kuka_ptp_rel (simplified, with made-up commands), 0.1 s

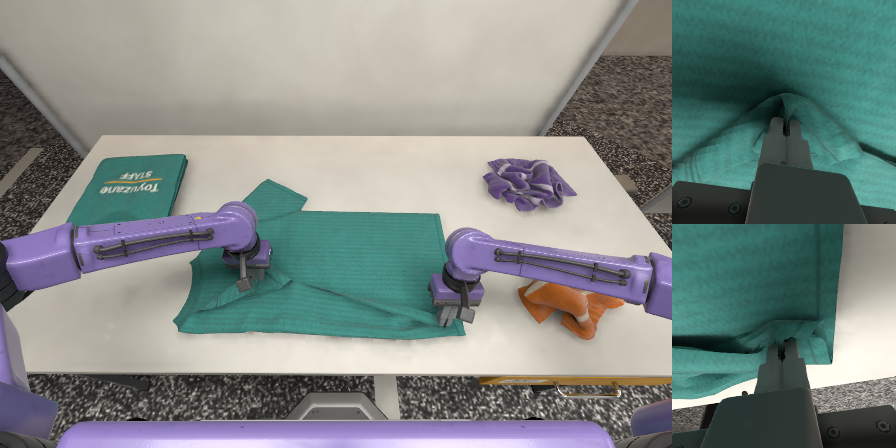R joints 83 64 66 119 -67 -89 82, 336 -247 809, -29 1 -96, -2 -100 0, 5. L joints 82 51 73 109 -80 -83 85, 444 193 814, 0 0 -100, -1 -100 0, 4. Torso joints 768. Base. Head 0 54. Camera 123 0 1474, 58 0 -81, 0 -100 0

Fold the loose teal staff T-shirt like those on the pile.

R: PTP_REL {A1 0.00, A2 0.43, A3 -0.21, A4 0.78, A5 -0.41, A6 0.09, A7 0.37}
R: GRIP(5.8)
L: PTP_REL {A1 0.10, A2 0.35, A3 -0.24, A4 0.76, A5 -0.29, A6 0.04, A7 0.45}
L: GRIP(0.0)
SET_base({forward 3.8, left 0.0, turn_left 0.00})
